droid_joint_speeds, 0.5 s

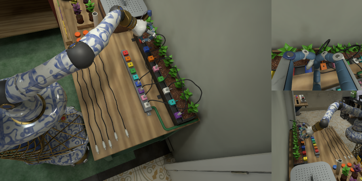R joints 7 63 61 72 66 -67 18, 779 164 198, 78 -27 -56, -44 -87 -20, 0, tips 0 -12 132, 2 2 132, -8 5 131. Torso joints 505. Base. Camera 379 -404 929, 23 36 -90, 93 -35 9

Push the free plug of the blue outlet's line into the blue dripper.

[-0.18, 0.12, -0.38, 0.11, -0.48, -0.09, 0.09, 1.00, 0.000, -0.019, 0.020, 0.022, 0.012, 0.036, -0.024, 0.014, 0.031, 0.000, 0.000, 0.000, 0.000]
